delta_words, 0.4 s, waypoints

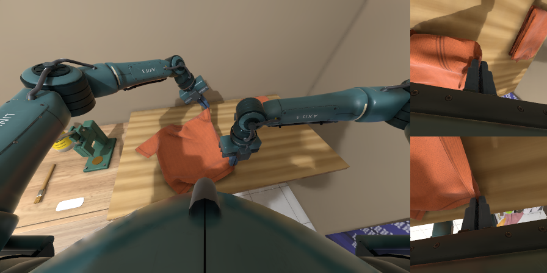R 97 415 248, -4 100 -1, 98 4 21, 3. L 4 369 511, 53 84 11, 82 -54 17, 4. Base. Head 0 49. Camera 1277, 0 75 66, 100 0 0

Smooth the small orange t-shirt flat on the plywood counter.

R right 14 down 17 near 6 tipaway 1 tipright 4 close 3 L right 28 down 21 tipaway 1 tipright 3 open 2 B500500500
